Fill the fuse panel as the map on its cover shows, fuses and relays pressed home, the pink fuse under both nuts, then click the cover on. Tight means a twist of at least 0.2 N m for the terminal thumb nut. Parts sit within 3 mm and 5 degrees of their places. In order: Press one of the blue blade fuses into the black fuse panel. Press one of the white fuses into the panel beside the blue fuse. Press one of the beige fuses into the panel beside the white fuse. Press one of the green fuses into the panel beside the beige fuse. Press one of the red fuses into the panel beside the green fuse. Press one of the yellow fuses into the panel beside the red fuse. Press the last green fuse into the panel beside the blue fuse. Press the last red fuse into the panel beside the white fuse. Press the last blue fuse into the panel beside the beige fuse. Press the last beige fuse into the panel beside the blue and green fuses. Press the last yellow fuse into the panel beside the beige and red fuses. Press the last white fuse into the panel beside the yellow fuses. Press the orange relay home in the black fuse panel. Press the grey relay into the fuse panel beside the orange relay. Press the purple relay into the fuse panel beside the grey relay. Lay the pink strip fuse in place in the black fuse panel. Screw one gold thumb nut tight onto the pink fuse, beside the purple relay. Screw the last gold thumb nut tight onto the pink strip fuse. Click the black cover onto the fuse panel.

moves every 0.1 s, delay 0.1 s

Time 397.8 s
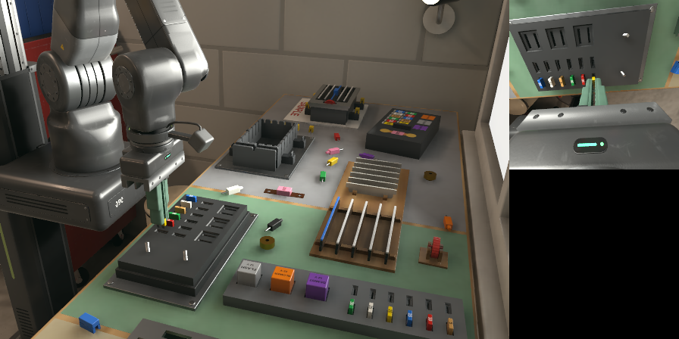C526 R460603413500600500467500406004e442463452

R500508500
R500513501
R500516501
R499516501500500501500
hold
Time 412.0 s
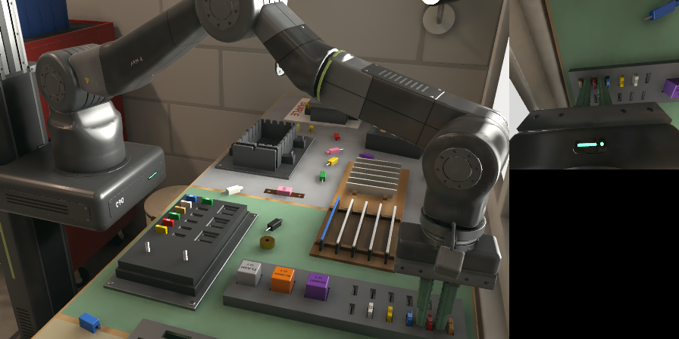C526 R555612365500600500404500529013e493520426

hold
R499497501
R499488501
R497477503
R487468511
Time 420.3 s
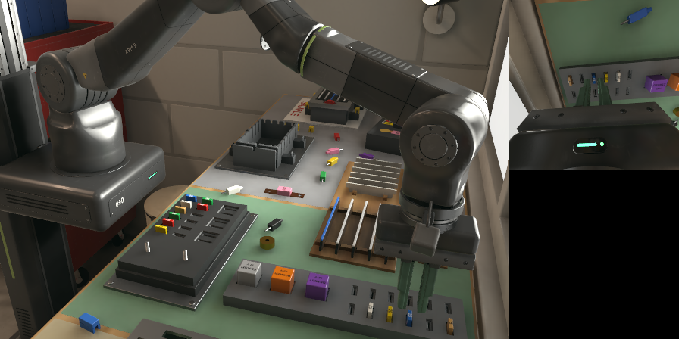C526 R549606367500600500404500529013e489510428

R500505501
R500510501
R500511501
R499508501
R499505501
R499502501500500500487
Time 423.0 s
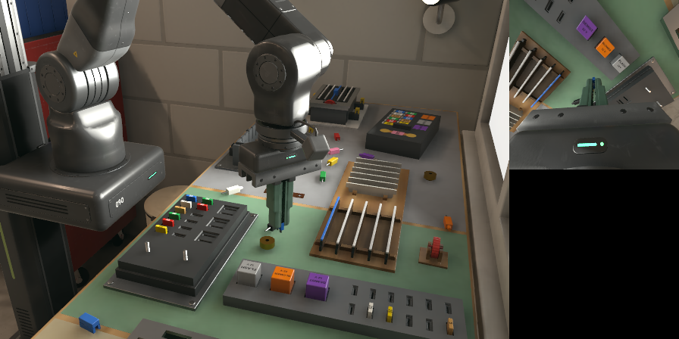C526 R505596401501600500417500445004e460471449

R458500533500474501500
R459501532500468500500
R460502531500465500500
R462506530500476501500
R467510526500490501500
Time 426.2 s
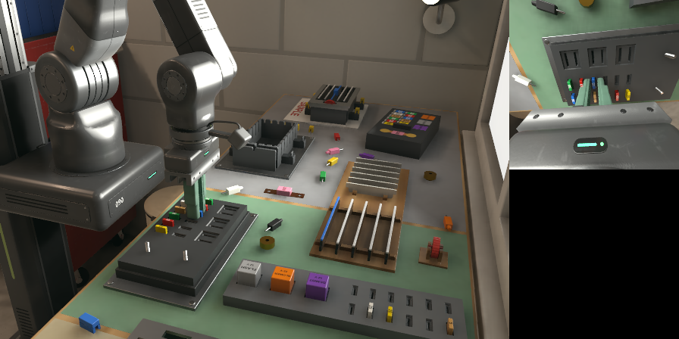C526 R473607425500600500467500406013e451465457

R500483501
R509478494500503500500
R526481481500508500500
R541488470500517500500
R550494465500527500500
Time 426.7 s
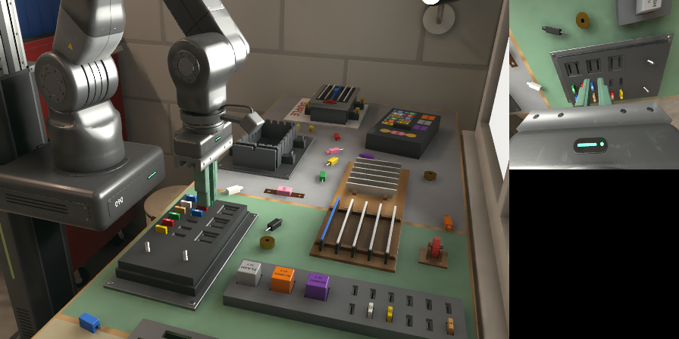C526 R481599420500600500458500409013e447462460

R553498463500531500500
R553500462500530499500
R553500462500528499500
R553499462500527500500
R553499462499527500500
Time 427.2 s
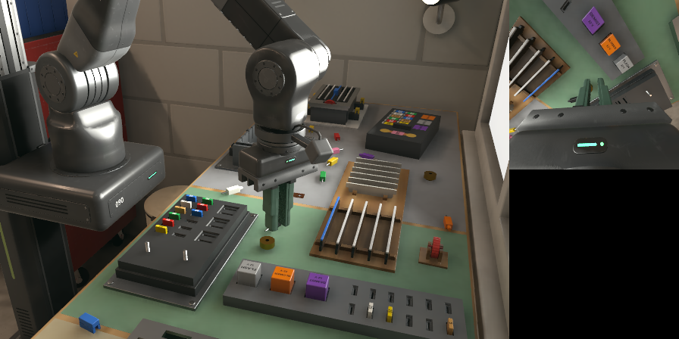C526 R510598399500600500417500444013e463473449

R553499462499527499500
R553499463499527499500
R553499462500527499500
R552500463500530499500
R551502464499537499500
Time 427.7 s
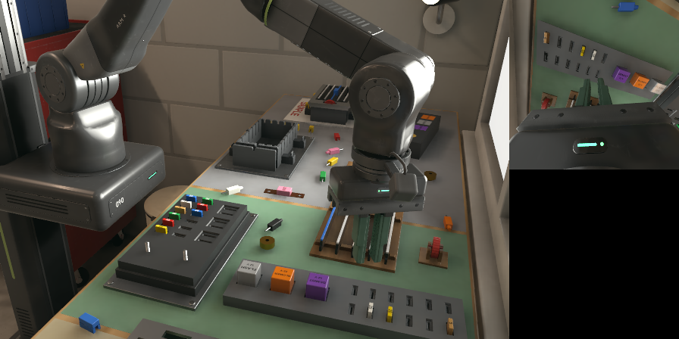C526 R542598376500600501400500499013e483497434

R547505467499532499500
R542511470499517499500
R530515479
R515518490500501499500
R504512498
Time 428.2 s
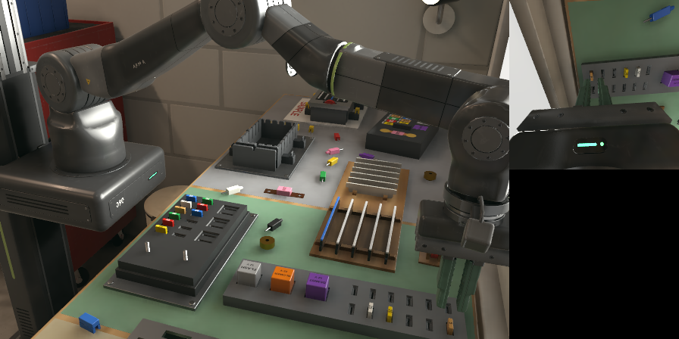C526 R560604363500600500404500529013e495522426

R500505500
hold
hold
hold
R500504502
R500509502
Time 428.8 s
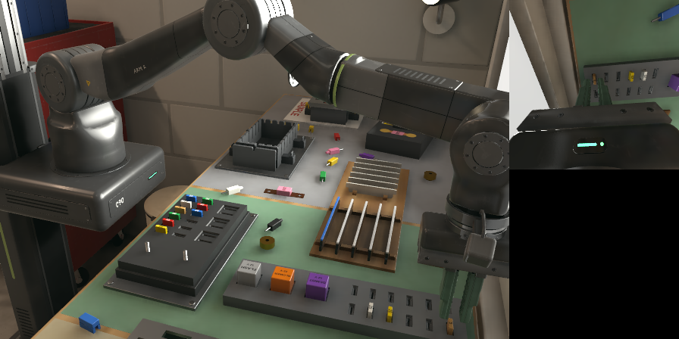C526 R561607363500600500404500530013e496526425

R500511502
R499508501499500500500
R499504501
R499501501500500500487
hold
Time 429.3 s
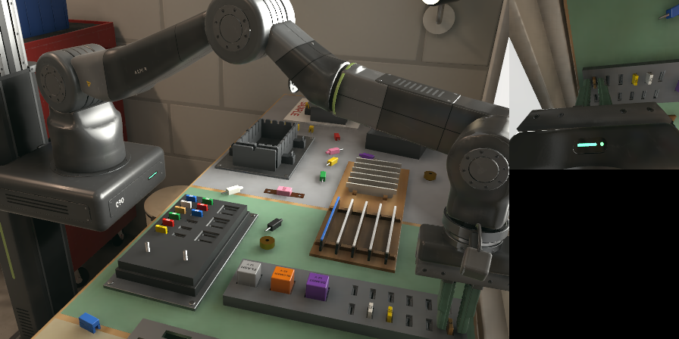C526 R561611363500600499404500530013e496527425

hold
hold
R500498501
R500488501
R497476502
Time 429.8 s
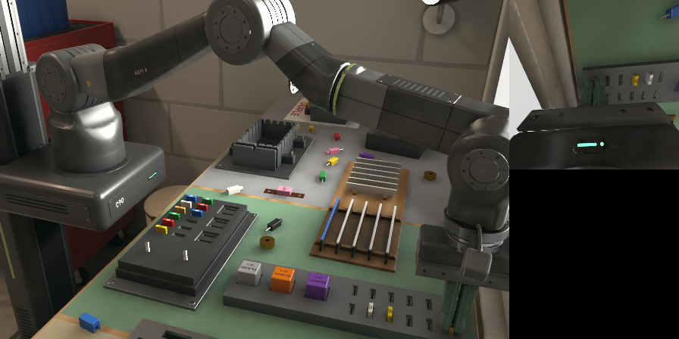C526 R561610363500600500404500530004e496527425

R485467510
R471466519500497500500
R458473527500482500500
R450485533500468501500
R446494536500465501500
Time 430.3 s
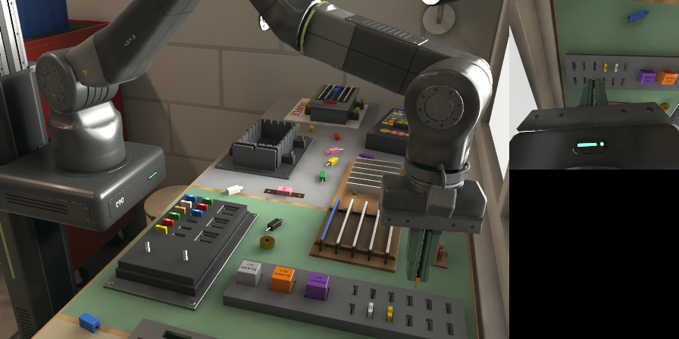C526 R544596373501600499400501505004e484499433

R444498537500469501500
R442500537500472501500
R442500538500472501500
R443500538501472501500
R443500537501472501500
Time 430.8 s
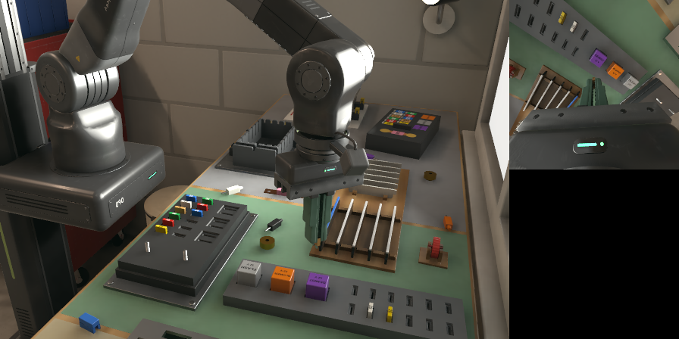C526 R514596393501600499413500451004e466476445

R443500537500473500500
R443499537500472500500
R444500536500467501500
R446502535500464501500
R451506532500473501500
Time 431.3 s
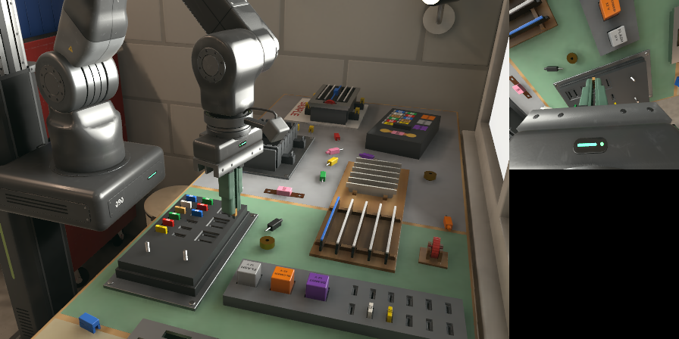C526 R487596411501600499449500414004e451465454

R459510527500486501500
R475515517501495501500
R490516507
R498511501500500500500
R499503500
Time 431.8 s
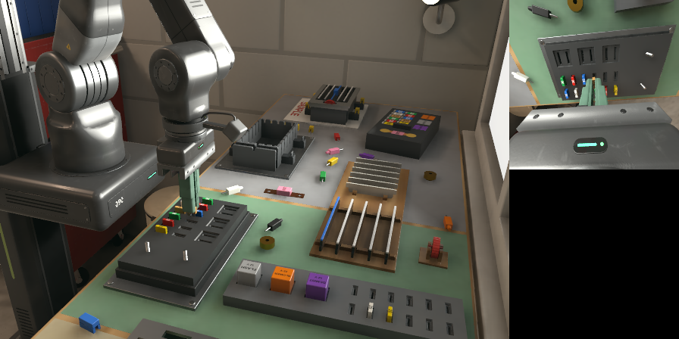C526 R472603421500600500467500406004e446463458

hold
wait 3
R500500500
hold
R500500500
hold
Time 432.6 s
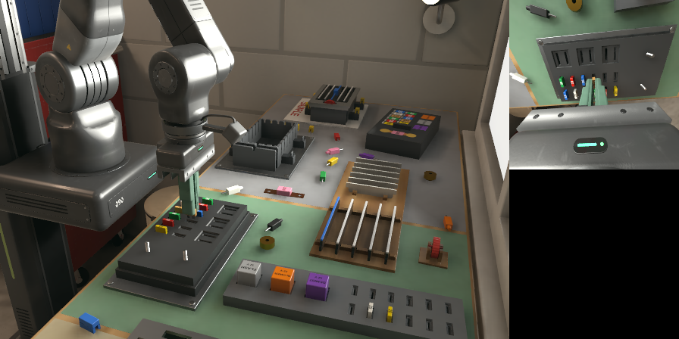C526 R472603420500600500467500406004e447463457

hold
R500502501
R499505501
R499507500
R499508500
R500512501
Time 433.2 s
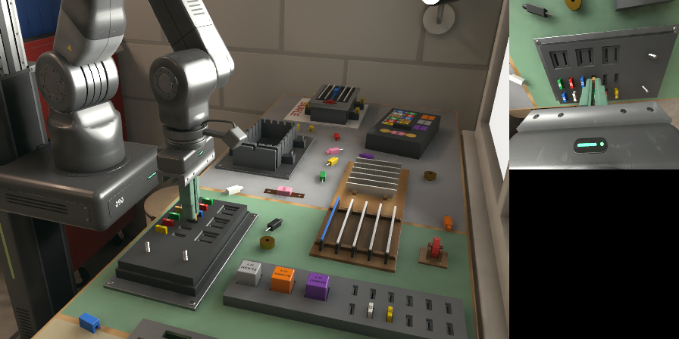C526 R472605420500600500467500406004e448464456

R500517501
R499517501
R499513500501500501500
R499507501
R499501501
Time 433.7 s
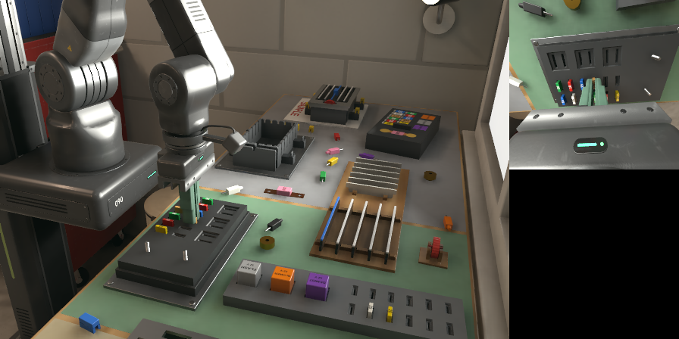C526 R472607420501600500467500406004e451465454

R499500501
hold
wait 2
R499500501500500501510
R499500501500500501509
hold
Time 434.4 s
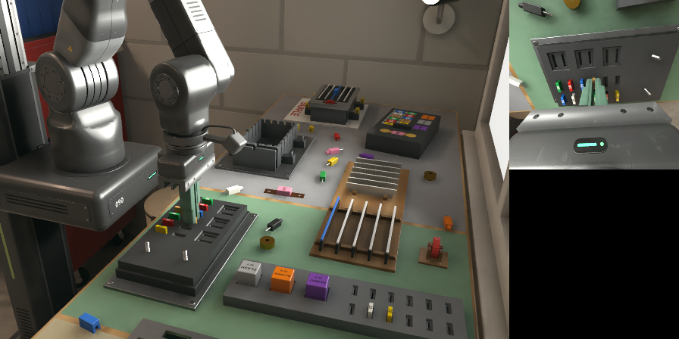C526 R472607420501600500467500406004e450465454

hold
R500497500
R500488500
R502480499500501500500
R515479490500505499500
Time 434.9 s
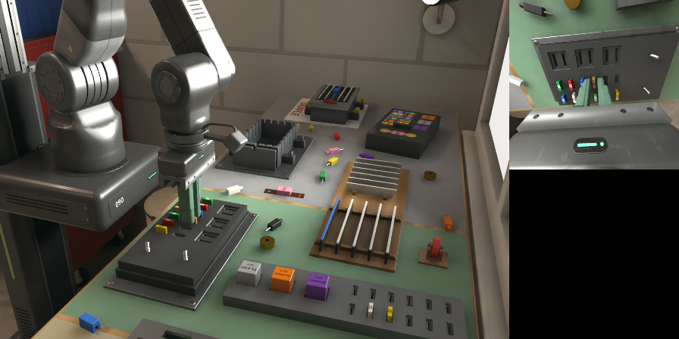C526 R472604420500600500467500406013e447463457

R530484479500510500500
R539491472500522500500
R542496469500532500500
R542498469500532500500
R542499469500529500500
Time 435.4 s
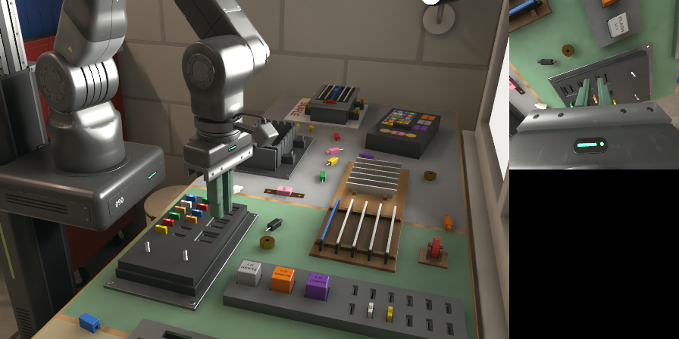C526 R488598409500600500439500421013e452466453

R542499469500527499500
R542500469500527499500
R542500470499527500500
R543500470499526500500
R543499470500526499500
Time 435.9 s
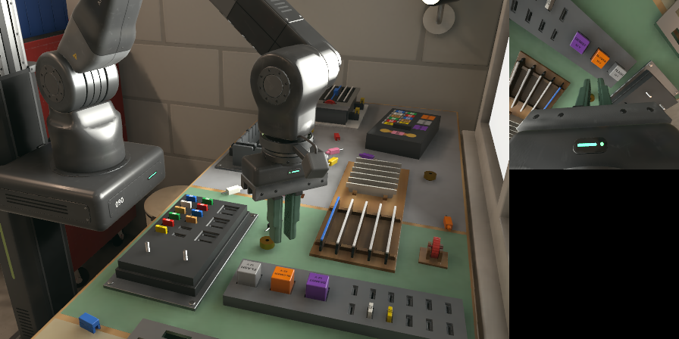C526 R511598392499600500407500462013e466477443

R542499469500529499500
R540501470499535500500
R539504472499538500500
R537509475500525499500
R532514477500509499500
